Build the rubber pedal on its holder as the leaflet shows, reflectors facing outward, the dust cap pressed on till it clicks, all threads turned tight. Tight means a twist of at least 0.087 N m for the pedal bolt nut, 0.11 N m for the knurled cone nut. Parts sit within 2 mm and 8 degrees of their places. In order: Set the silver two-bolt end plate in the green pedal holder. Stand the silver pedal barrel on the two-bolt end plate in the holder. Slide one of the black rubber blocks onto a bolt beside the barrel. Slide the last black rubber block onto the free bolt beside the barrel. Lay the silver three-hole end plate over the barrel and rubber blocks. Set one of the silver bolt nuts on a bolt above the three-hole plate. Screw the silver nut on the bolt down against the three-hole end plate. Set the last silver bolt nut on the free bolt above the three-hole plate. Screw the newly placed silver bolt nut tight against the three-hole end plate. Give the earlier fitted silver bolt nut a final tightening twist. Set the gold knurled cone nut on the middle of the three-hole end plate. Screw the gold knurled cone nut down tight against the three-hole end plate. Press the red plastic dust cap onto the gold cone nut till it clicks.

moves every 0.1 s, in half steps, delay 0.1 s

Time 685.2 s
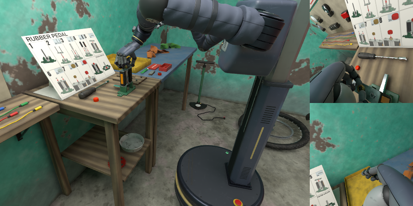C528 R497528545426557464452493588096t515488623i521606624m504606625r487607622l472604602e588560577 L465571459500600500592500540002t518467606i518441607m506456570r490459562l479460556e499501393

L496500501500606500500m500500497r500500497l500500498e516496406
L498500500502610500500
L498500500502606500500m500500497r500499497l500499498e521502425
L498500500502592501500e518496448
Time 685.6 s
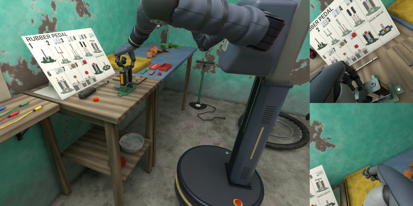C528 R497528545426557464452493588096t515488623i521606624m504606625r487607622l472604602e588560577 L465571459501600499593499463003t518467606i518441608m506456566r490460559l479460553e502501375

L498498500502576501500
L499498502502568500500m500499498r499499499l500499499
L499498502502564500500
L499498502502564501500
